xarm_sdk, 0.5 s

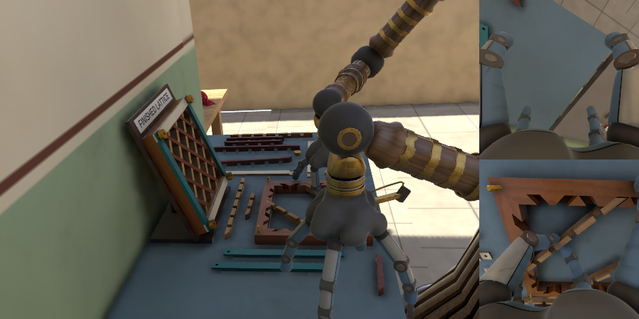R 486 22 29, 0 0 -100, 70 71 0, 6, tips 0 -13 178, 140 0 160, 0 13 178, -139 0 161. L 479 562 170, 0 0 -100, -94 34 0, 195, tips 0 110 179, 110 0 179, 0 -110 179, -110 0 179. Base. Camera 527 1216 713, 16 -89 -42, -99 -14 -9
right.set_servo_cartesian([486.2, 21.9, 29.3, -179.9, 0.1, 135.6])
right.set_gripper_position(25)
right.move_thumb(0.0, -12.5, 178.0)
right.move_index(140.2, 0.1, 160.5)
right.move_middle(0.1, 12.9, 178.2)
right.move_ring(-138.6, 0.0, 161.3)
left.set_servo_cartesian([478.8, 562.3, 169.6, 179.9, 0.1, -109.8])
left.set_gripper_position(850)
left.move_thumb(0.0, 109.7, 178.8)
left.move_index(109.8, 0.0, 178.8)
left.move_middle(0.0, -109.8, 178.8)
left.move_ring(-109.8, 0.0, 178.8)
base.move(0.0, 0.0, 0.0)

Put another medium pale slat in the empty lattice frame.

right.set_servo_cartesian([481.9, 21.0, 29.2, -179.7, 0.1, 135.7])
right.set_gripper_position(0)
right.move_thumb(0.0, 0.2, 170.6)
right.move_index(139.7, 0.1, 160.8)
right.move_middle(0.3, -7.1, 166.1)
right.move_ring(-140.2, 0.0, 159.9)
left.set_servo_cartesian([479.1, 562.0, 169.5, 179.9, 0.1, -109.8])
